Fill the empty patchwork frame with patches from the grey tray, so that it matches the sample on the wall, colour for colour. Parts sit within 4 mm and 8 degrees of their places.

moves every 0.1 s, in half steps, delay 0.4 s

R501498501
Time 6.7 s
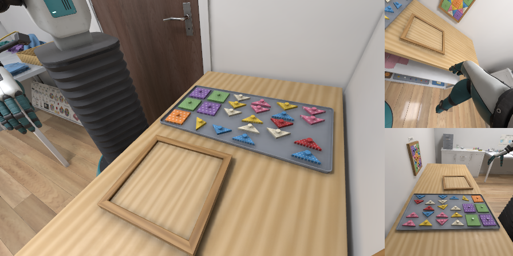C540 R381564353500600500565500424096t515488623i521606624m504606625r487607622l472604602e297471362

hold
R503496500
R501494496499502499500
R501490490496502496500
R501488484494502494500
R501486479496504493500
R500484475494504492500
R499482470493504490500
R497480466493506490500
R496480462492508489500
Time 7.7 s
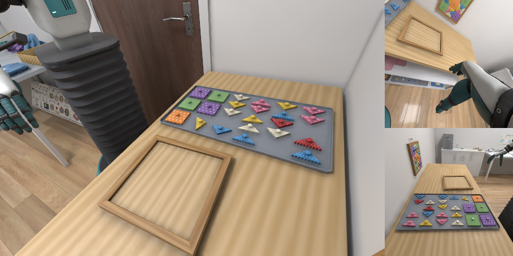C540 R381562351502600498564497423096t515488623i521606624m504606625r487607622l472604602e295473363

R494478458490508487500
R492478458490508487500
R490478456490508487500
R489480455489510486500
R487480453490512484500
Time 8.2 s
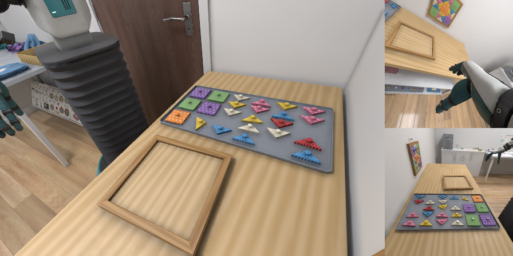C540 R380558342510599493560488421096t515488623i521606624m504606625r487607622l472604602e286480367

R487482453490512484500
R486484455490512484500
R484488456490512484500
R486492458490512484500e493608544
R487498459490512484500e503606542
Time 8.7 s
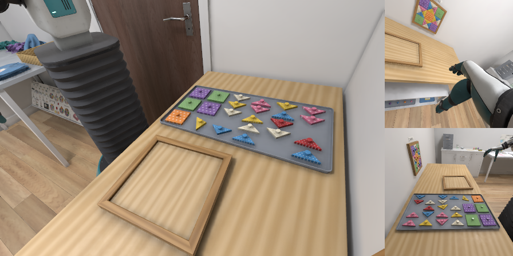C540 R378553330521596483551474418096t515488623i521606624m504606625r487607622l472604602e277496374

R486500455490514487500e516602538
R480504443490516490500e527602533
R476512434490518496500e541600530
R476520434493520499500
R483528441496520501500
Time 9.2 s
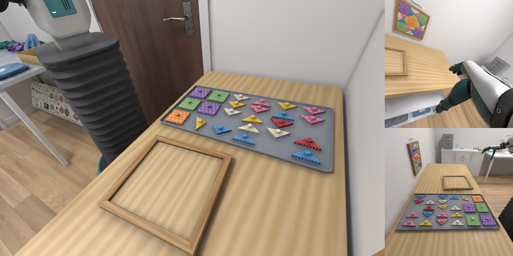C540 R374551318532591473538462416096t515488623i521606624m504606625r487607622l472604602e274519383

R494534449499516501500
R504540453501512504500
R510548453506512508500
R518554453510510516500
R530556459514504517500
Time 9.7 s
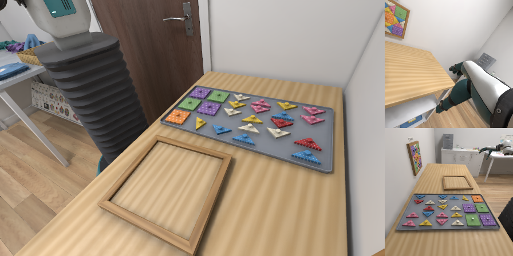C540 R368555302530588463523455414096t515488623i521606624m504606625r487607622l472604602e286544390

R548556469517498517500
R564550482517492517500
R579542494518486516500
R589534504517482514500
R598526513517478514500
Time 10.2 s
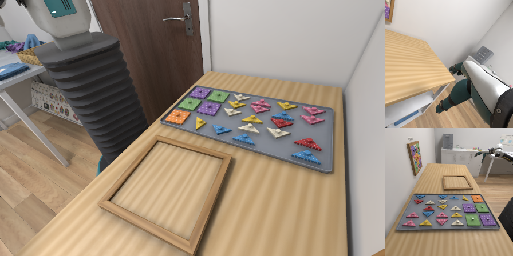C540 R371568290520592467519463409096t515488623i521606624m504606625r487607622l472604602e312560390

R598518518516476513500
R599508523514474511500
R596502528511474508500
R592494530510474507500
R583490530510474507500
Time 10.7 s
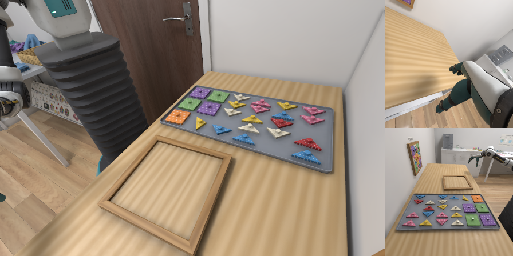C540 R390580289510598484535482408096t515488623i521606624m504606625r487607622l472604602e341562387

R574486528507476507500
R564486527506478506500
R554486525503482503500
R541488521503486503500
R528490517501490501500
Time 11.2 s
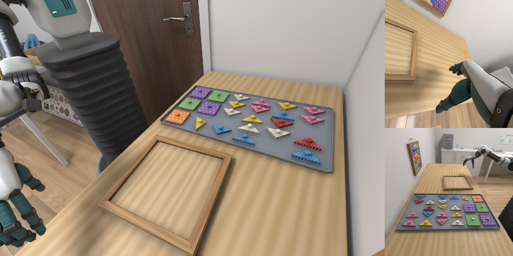C540 R414581296504600496556495417096t515488623i521606624m504606625r487607622l472604602e362555385

R518492510501494501500
hold
hold
hold
hold
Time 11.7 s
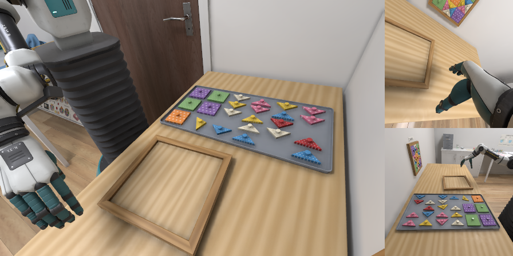C540 R426579301500600500568500426096t515488623i521606624m504606625r487607622l472604602e371551385

hold
R500492506
hold
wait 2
B500500502
B500500508
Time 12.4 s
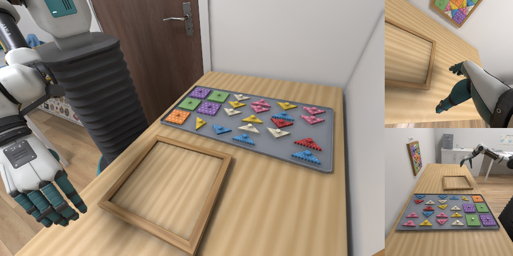C540 R427579302500600500568500427096t515488623i521606624m504606625r487607622l472604602e372550385

B501500518
R500496503 B501500530
B501500540
B502500551
B502500560
B502500567
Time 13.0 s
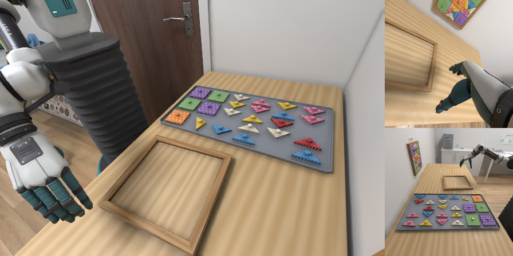C540 R431579303500600500570500429096t515488623i521606624m504606625r487607622l472604602e374550385

B503500573
B503500579
B503500581
B503500584
B503500583
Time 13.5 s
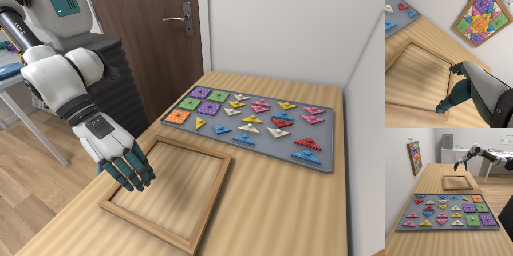C540 R461579317500600501582501443096t515488623i521606624m504606625r487607622l472604602e389550387

B503500581
B503500578
B502500575
B502500568
B502500559
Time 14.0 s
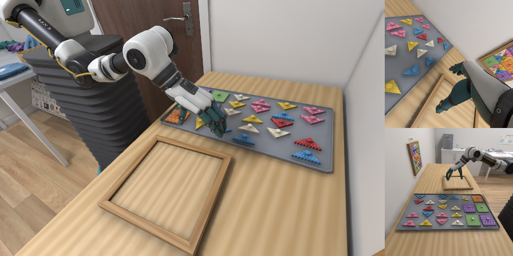C540 R501579350500600500595501469096t515488623i521606624m504606625r487607622l472604602e412550396

B502500551
B501500542
B501500531
B501500520
hold
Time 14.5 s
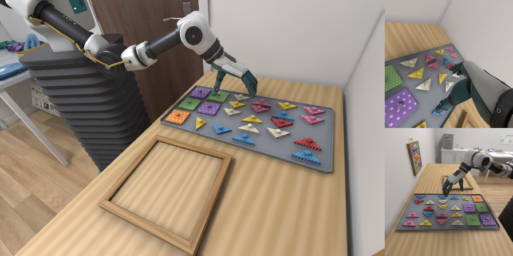C540 R527578387499600500600501494096t515488623i521606624m504606625r487607622l472604602e429550409

hold
hold
hold
hold
hold
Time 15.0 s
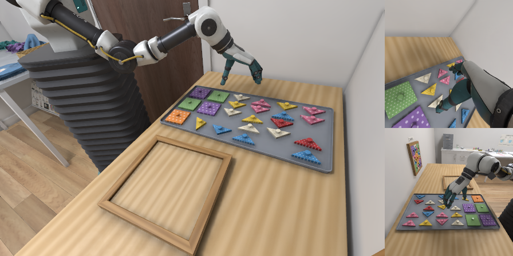C540 R534579403499600500600501504096t515488623i521606624m504606625r487607622l472604602e435550415

Rm500499500
Ri498500500m500485500r500492501l500499501
Ri496500500m500453485r500462496l502480507
Ri495500500m501446465r502438471l505448498
Rm502461454r502449450l507439471
Ri498500500m502484466r503477453l505462452
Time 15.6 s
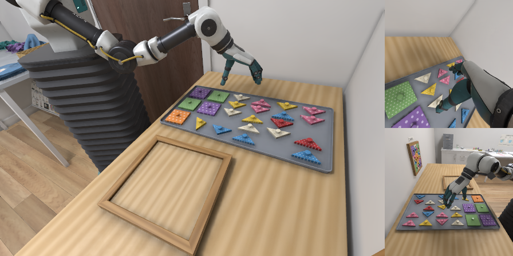C540 R534579402500600500600500504096t515488623i521606624m504605625r487606622l472604602e435550415

Rl502489465
Rl500501484
Rr500500498
R493496507500496500500t500511501i500489501r500500499l500500497
R480496517500488500500i500489502
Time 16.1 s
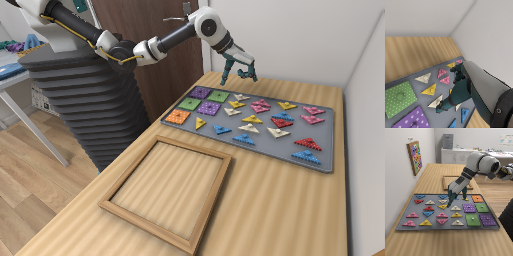C540 R534579402500600500600500504072t515488623i516605624m506544577r490540571l479538568e435550415

R472498525500482500500t500512500i500488499
R469498528500478500500t500510496i500488490
R469498528500476500500t500512489i500487485
R469498528500476500500t501512484i501489485
R469502528500476500500t501510487i501490492
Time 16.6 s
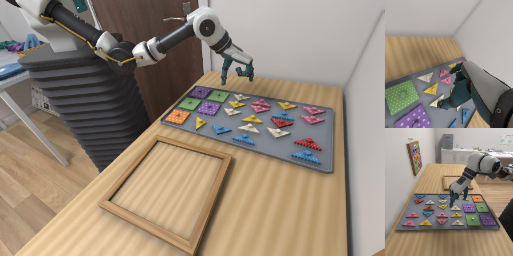C540 R532579404499600500600500509056t515498624i515595625m506543575r490540567l478539560e434551415

R469502528500476500500t501512493i501490497
R467502530500476500500t500510497i501489499
R467502530500476500500t501510499i501495500
R469504528500476500500t500503500i500499500
R470504527500476500500t500501499i501495498m500500498r500500498l501500499
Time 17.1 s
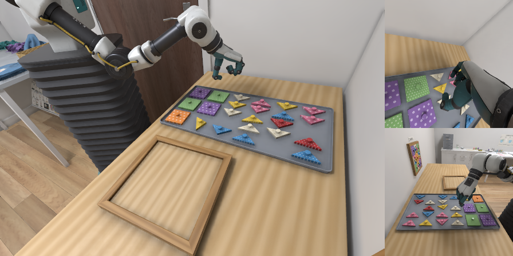C540 R525579411500600500596500529027t516517608i516574608m506543575r490540566l478539560e429556416

R467506527501476501500t500499500i500498500m500501500r500500499l501500500
R469508528501478501500t501502500
R469510528500478500500t501507498i501494498m500500499r500500499l500500499
R469510528500476500500t500502500i500500501m499500500r500500501l500500501
R467510530500476500500i500502501l500500501
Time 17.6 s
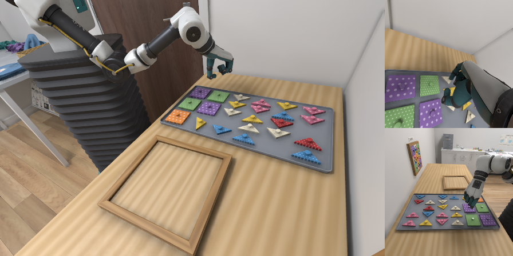C540 R517581418500600500587500549013t517526606i518565607m506543573r490540565l479539559e425559418

R469512528500476500500m500500501
R469516528500476500500
R470518527500476500500
R469522528501478501500
R469524528501478501500
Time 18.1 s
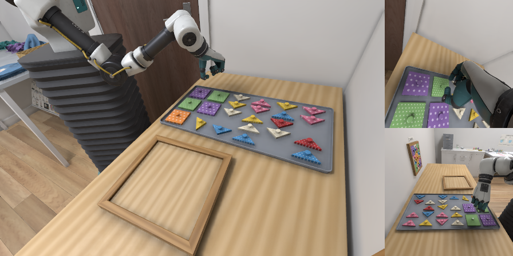C540 R509584425500600500576500565010t517529606i518564608m506544574r490540566l479539560e420562420

R470528527500478500500
R472534525500480500500
R477534520500486500500
R483532514500492500500
R492526508
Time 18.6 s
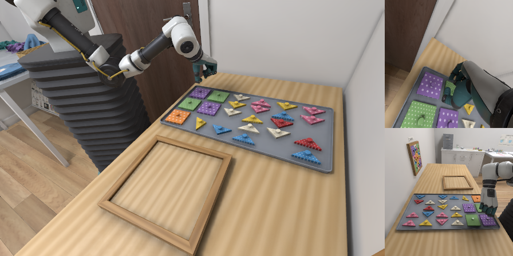C540 R502590431500600500561500579011t517529606i518565608m506544574r490540566l479539560e416565422

R494522506
R496514504
hold
R499498501
hold
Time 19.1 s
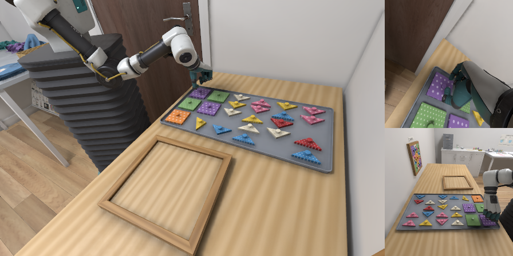C540 R498599435500600500553500585011t517529606i518565608m506544574r490540566l479539560e412567425

hold
R499494501
R499488501
R499466501
R500442500
R499428496
R494426486
R490422465
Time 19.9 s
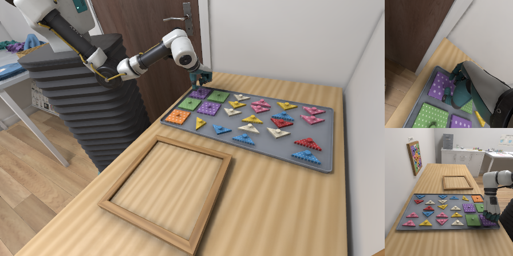C540 R498600435500600500554500584011t517529606i518565608m506544574r490540566l479539560e411567425

R486422441
R482442419
R479464405
R476482394
R475490393
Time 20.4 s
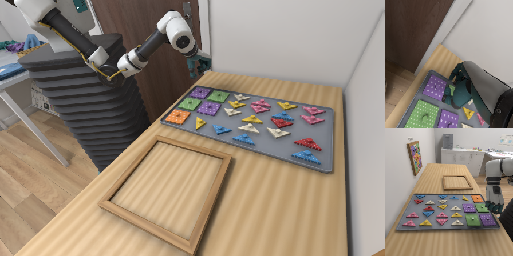C540 R497584432500600500554500584011t517529606i518565608m506544574r490540566l479539560e415566422

R475496393
R476498394
R476498394
R476498394
R475496393
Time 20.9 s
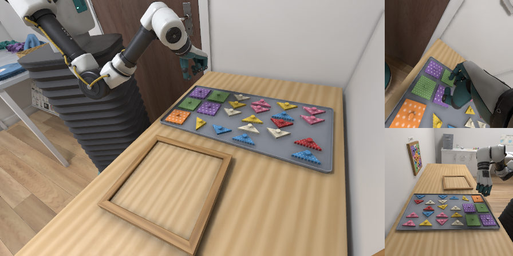C540 R492575407500600500554500584011t517529606i518565608m506544574r490540566l479539560e411563392

R476496394
R475496393
R476496394
R476498391
R476496394
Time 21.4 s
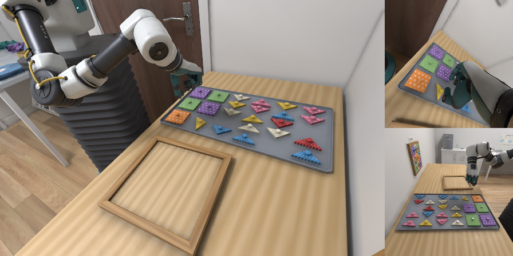C540 R486575380500600500553500585011t517529606i518565608m506544574r490540566l479539560e400549363

R477496404
R482496419
R484498439
R489498458
R493496479
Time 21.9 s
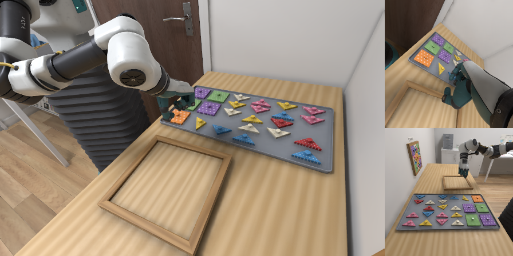C540 R480576352500600500554500584011t517529606i518565608m506544574r490540566l479539560e393534349

hold
hold
hold
R499496501
R501496516
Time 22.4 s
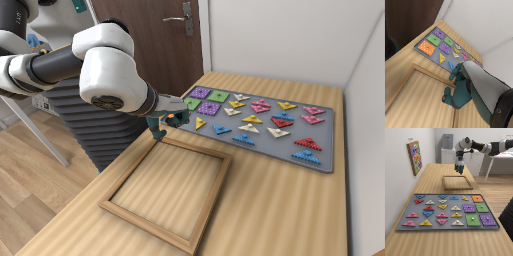C540 R477576337500600500553500584011t517529606i518565608m506544574r490540566l479539560e394529347

R507496544
R514498574
R518498595500502500500
R520500605
R521502606500502500500
R521504609
R523506610
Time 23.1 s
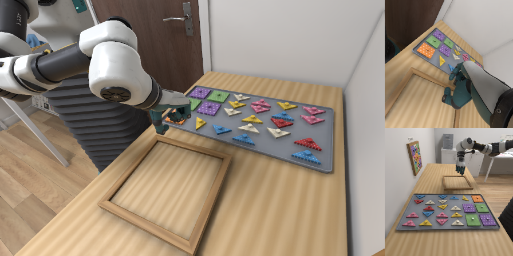C540 R479576344500600500554500584011t517529606i518565608m506544574r490540566l479539560e393531348

R523508607500502500500
R523510607
R521512609
R521512609
R521516609500502500500
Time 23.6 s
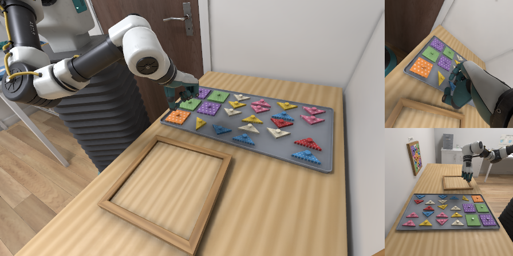C540 R485577371500600500555500584011t517529606i518565608m506544574r490540566l479539560e397545358

R520518607
R520522605499502499500
R520528605
R520532602
R520538599
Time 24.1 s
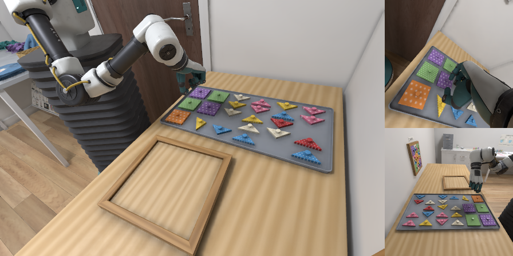C540 R490581398499600500556500583011t517529606i518565608m506544574r490540566l479539560e406561383

R517544588500502500500
R513548572
R508546551
R504540530
R501528513
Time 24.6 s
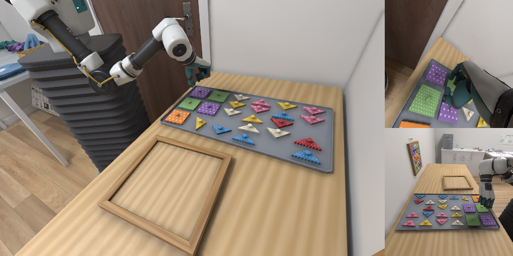C540 R496589423500600500557500582011t517529606i518565608m506544574r490540566l479539560e412567414

R499512504
hold
hold
R499494501
R499488501
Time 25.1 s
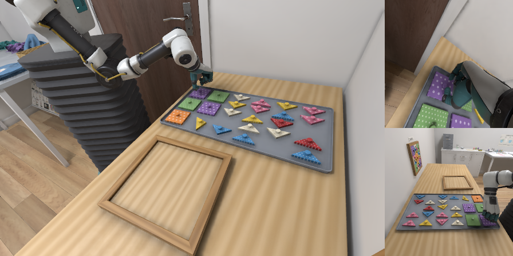C540 R498600435499600500557500582011t517529606i518565608m506544574r490540566l479539560e411567425

R499466501
R499442501
R497428497
R496424487
R490422465
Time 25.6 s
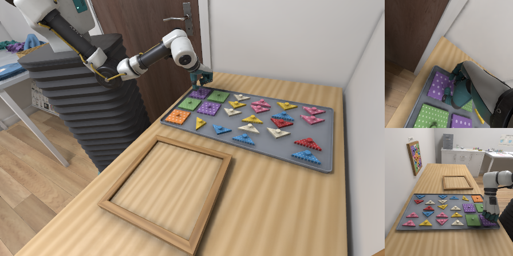C540 R498600435500600500557500582011t517529606i518565608m506544574r490540566l479539560e411567425

R486422441
R480442418
R480462404
R476482397
R475492393
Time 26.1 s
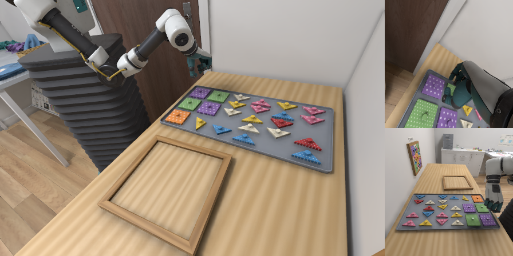C540 R497582430500600500557500582011t517529606i518565608m506544574r490540566l479539560e415566423

R475498393
R476496394
R477496393
R476498391
R475498393
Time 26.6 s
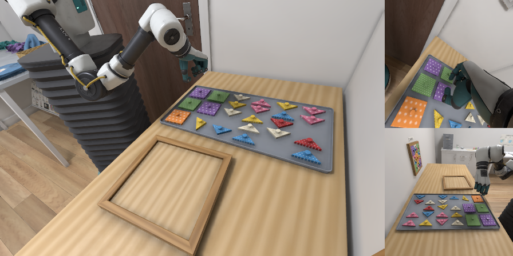C540 R492576404500600500557500582011t517529606i518565608m506544574r490540566l479539560e411563393

R476496394
R476496394
R476496391
R476498394
R477496395
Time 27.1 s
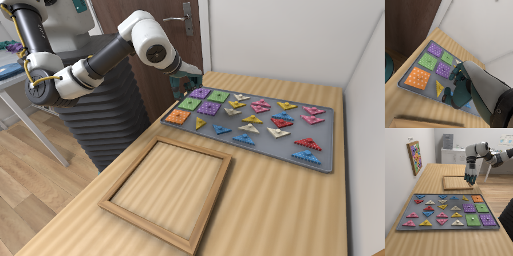C540 R486576377500600500557500582011t517529606i518565608m506544574r490540566l479539560e400550364

R477496404
R480496418
R484496439
R489496458
R493496479
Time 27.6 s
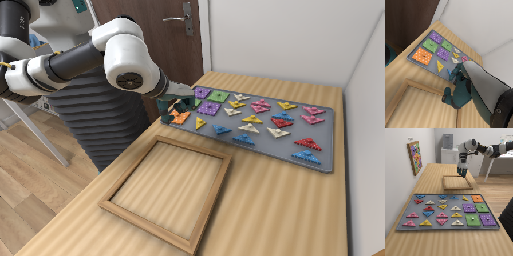C540 R481576349500600500557500582011t517529606i518565608m506544574r490540566l479539560e393534349

R497496494
hold
hold
hold
hold
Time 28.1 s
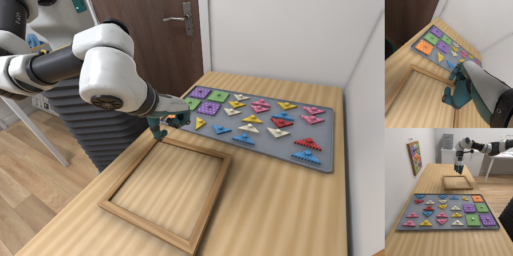C540 R478576337500600500557500582011t517529606i518565608m506544574r490540566l479539560e394529347

hold
R500498503
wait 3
R501496530
R508496559
R516498586
R520500602
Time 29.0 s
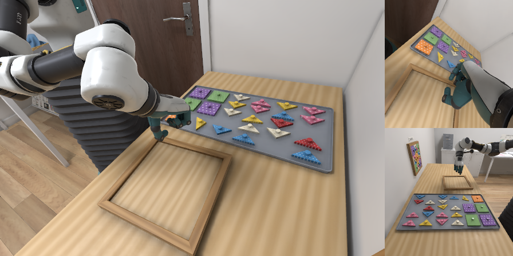C540 R479576337500600500557500582011t517529606i518565608m506544574r490540566l479539560e394530347

R521502609
R521502609
R520504607
R521506609
R523508610
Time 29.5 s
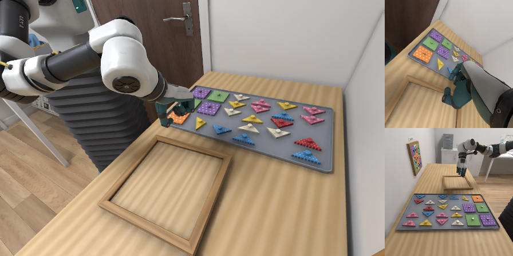C540 R481576352500600500557500582011t517529606i518565608m506544574r490540566l479539560e393534349

R523510607
R520512607
R520514607
R520518607
R520520605
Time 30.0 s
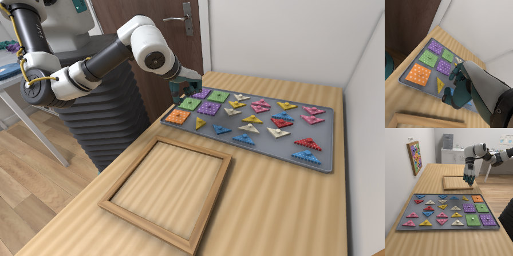C540 R487578379500600500557500582011t517529606i518565608m506544574r490540566l479539560e400550364

R520524605
R518528603
R518534600
R518542595
R516546581
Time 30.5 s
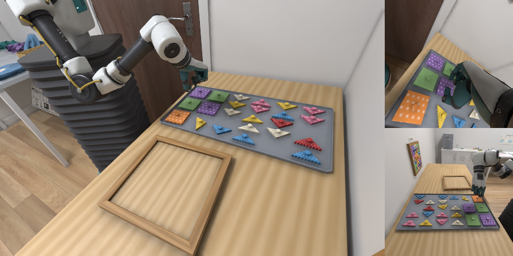C540 R493583406500600500558500582011t517529606i518565608m506544574r490540566l479539560e409564393

R511548562
R506542537
R501536521
R500520508
hold
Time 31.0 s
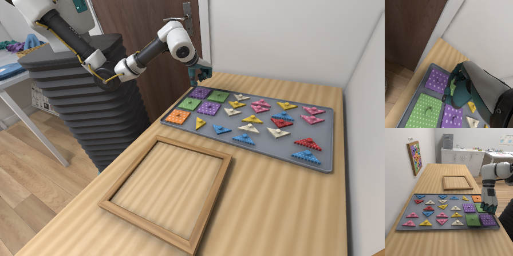C540 R498593430499600500557500582011t517529606i518565608m506544574r490540566l479539560e412567421

R499496501
hold
hold
R499494501
R499488501
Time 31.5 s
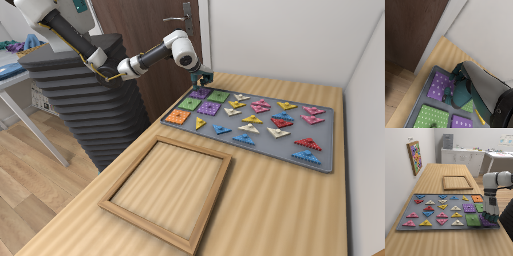C540 R499601435500600500557500582011t517529606i518565608m506544574r490540566l479539560e411567425

R499466501
R499444501
R497428497
R494426486
R492420463
R486422441
